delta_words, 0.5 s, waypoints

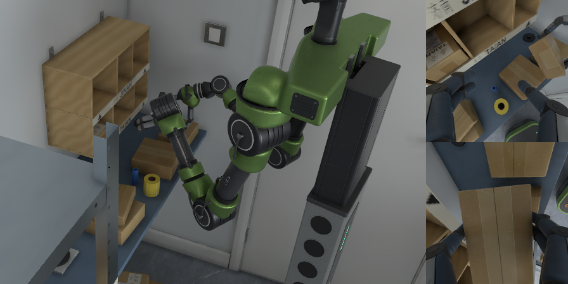R -37 1154 1765, -54 81 -22, 82 45 -35, 93, tips 0 -54 145, 12 56 146, -12 56 147. L -99 1057 1563, -48 71 51, 84 21 50, 73, tips 0 45 145, 12 -45 147, -12 -45 147. Base. Camera 1320, 6 57 82, 99 -11 0

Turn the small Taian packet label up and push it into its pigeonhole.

R left 13 up 15 near 36 tipnear 5 ccw 3 tipleft 9 close 14t500534496i500469499m500471499 L right 33 up 10 away 20 tipaway 14 ccw 4 tipright 21 open 1t500501500i500500500m500500500 B500500500
